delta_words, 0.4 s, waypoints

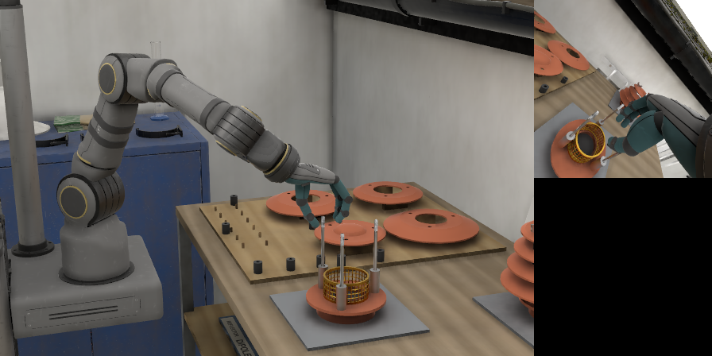R 91 451 1294, 21 98 7, 96 -22 20, 26, tips 12 20 104, 20 59 105, 5 59 105. Base. Camera 628, 0 28 96, 100 1 0

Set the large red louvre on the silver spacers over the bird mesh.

R right 25 up 11 away 51 cw 1 open 49t500473500i500526500m500527500 B500500500
